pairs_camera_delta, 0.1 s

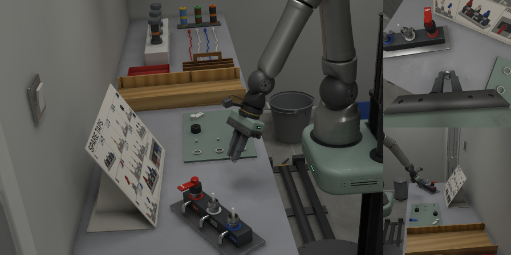R 124 78 1562, -33 92 22, -51 -37 78, 16. Base. Camera 1710, -8 -88 -46

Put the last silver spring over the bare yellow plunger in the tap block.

position x=-6 y=+21 z=-61 rotation rx=-4.6 ry=-6.2 rz=+4.0 grip=-7 | base forward=+0 left=+0 turn_left=+0.0
